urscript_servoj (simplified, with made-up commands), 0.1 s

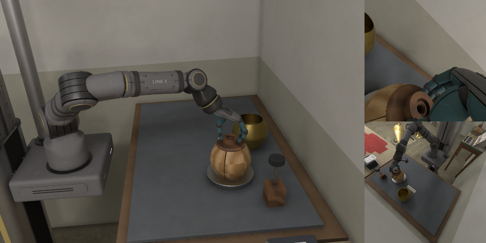R joints 63 52 80 94 -79 51 49, 586 -80 154, 1 1 -100, 98 -22 0, 38, tips 12 13 104, 18 63 105, 3 65 105. Torso joints 459. Base. Camera 418 -992 694, 2 89 -46, 100 -5 -5
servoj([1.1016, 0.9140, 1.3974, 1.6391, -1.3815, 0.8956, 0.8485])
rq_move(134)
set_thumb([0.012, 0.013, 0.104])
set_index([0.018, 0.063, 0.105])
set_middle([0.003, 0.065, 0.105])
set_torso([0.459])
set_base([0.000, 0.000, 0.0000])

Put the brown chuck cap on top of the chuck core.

servoj([1.1006, 0.9153, 1.3954, 1.6400, -1.3822, 0.8949, 0.8491])
rq_move(126)
set_thumb([0.012, 0.012, 0.104])
set_index([0.018, 0.065, 0.105])
set_middle([0.003, 0.066, 0.105])
set_base([0.000, 0.000, -0.0001])
